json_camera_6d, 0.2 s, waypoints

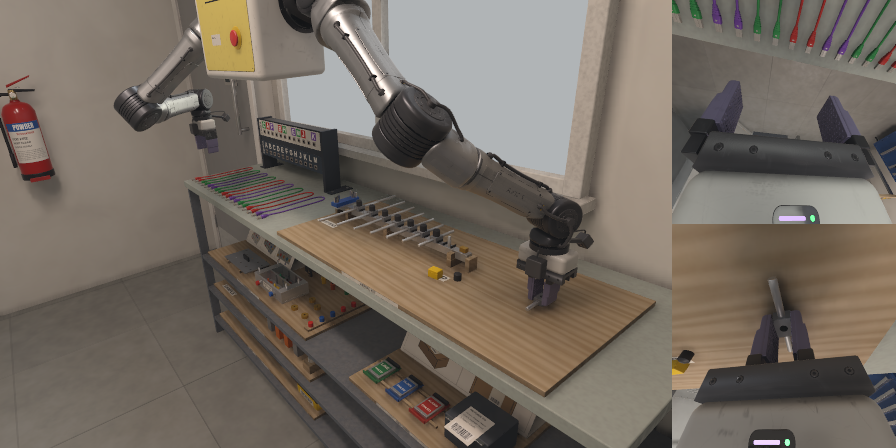R 414 141 902, 6 92 38, 59 28 -76, 19. L -477 -285 1672, 6 92 38, 61 27 -75, 94. Base. Camera 1337, -6 -92 -38
{"right": {"position": [0.414, 0.141, 0.902], "rotation": [0.807, -0.272, 0.524, 0.587, 0.277, -0.760], "gripper": 0.019}, "left": {"position": [-0.477, -0.285, 1.672], "rotation": [0.793, -0.281, 0.541, 0.606, 0.269, -0.749], "gripper": 0.094}, "base": [0.000, 0.000, 0.000]}

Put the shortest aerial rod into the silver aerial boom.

{"right": {"position": [0.400, 0.116, 0.912], "rotation": [0.807, -0.272, 0.525, 0.588, 0.276, -0.760], "gripper": 0.000}, "left": {"position": [-0.477, -0.284, 1.672], "rotation": [0.793, -0.280, 0.541, 0.606, 0.269, -0.749], "gripper": 0.094}, "base": [0.000, 0.000, 0.000]}
